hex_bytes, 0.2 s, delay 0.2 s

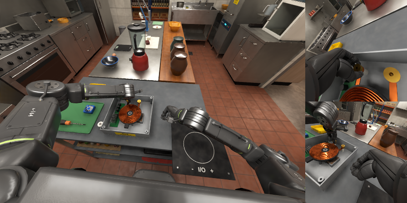R 58 472 266, -44 90 -2, -6 -1 100, 0, tips 13 35 102, 20 41 105, 5 40 105, -8 35 51, -18 34 46. L -175 566 457, 1 100 -1, 61 -1 -80, 16, tips 14 -24 104, 21 -53 105, 4 -53 105, -8 -36 47, -19 -36 42. Base. Head 6 52. Camera 624, 0 78 62, 100 0 0

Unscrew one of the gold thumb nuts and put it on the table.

7FA7FF7FD800800800FFF8008008008008008008008008008008008008008008007EB7EB8078287F02FEFBD800800800800800800800800800800800800800800800800800800800800
